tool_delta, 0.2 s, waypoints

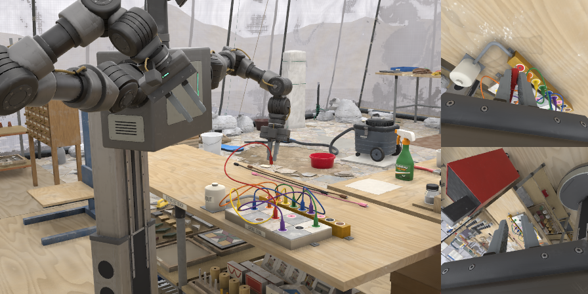R -59 158 1096, 54 80 26, -82 57 -8, 24. L 194 482 2011, -16 96 -23, 91 6 -40, 13. Base. Camera 659, 0 21 98, 100 2 0

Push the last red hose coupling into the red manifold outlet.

R500499500 L458515522497474505487 B500500500
